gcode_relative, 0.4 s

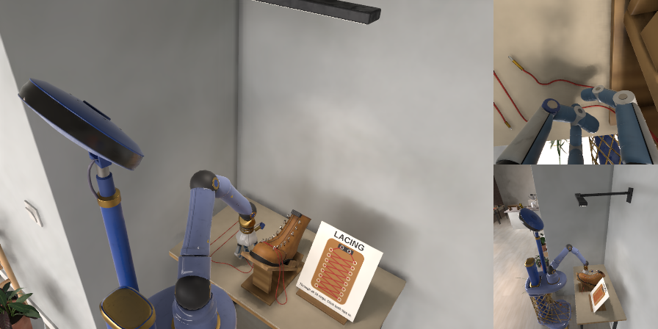R 498 132 845, 0 -1 -100, -63 -77 1, 22, tips 0 22 105, 15 9 139, -15 9 139. Base. Camera -470 -597 2174, 65 50 -57, 62 -78 2

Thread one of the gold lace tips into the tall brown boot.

G91 G1 X19.0 Y38.8 Z-8.4 A-0.3 B-0.4 C-9.1 S18.1
M100 (thumb) 0.0 -17.4 6.2
M100 (index) 6.6 3.7 0.3
M100 (middle) -6.6 3.7 0.3
